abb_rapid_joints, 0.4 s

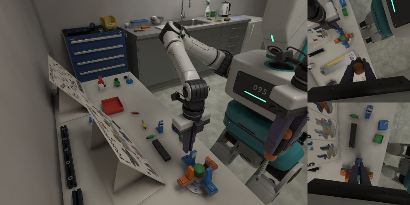R joints 123 19 -116 105 -62 71 165, 403 -55 113, 0 0 -100, -100 3 0, 8. L joints 151 39 -113 108 -42 95 138, 333 167 305, 0 0 -100, -97 25 0, 30. Torso joints 282. Base. Camera 726 263 636, -40 -71 -57, -86 50 -2
T_ROB_R: MoveAbsJ [123.2,18.9,-116.0,104.7,-61.6,70.6,165.4], vmax, fine, tool0;
T_ROB_R: g_MoveTo 7.8;
T_ROB_L: MoveAbsJ [150.6,39.4,-112.5,108.5,-42.1,95.1,137.6], vmax, fine, tool0;
T_ROB_L: g_MoveTo 30.0;
Set_torso [281.7];
Set_base [0.0,0.0,0.0];

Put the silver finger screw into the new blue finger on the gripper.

T_ROB_R: MoveAbsJ [122.0,18.5,-116.9,105.1,-63.0,69.0,166.1], vmax, fine, tool0;
T_ROB_R: g_MoveTo 0.0;
T_ROB_L: MoveAbsJ [150.5,39.3,-112.5,108.4,-42.0,95.1,137.5], vmax, fine, tool0;
T_ROB_L: g_MoveTo 0.0;
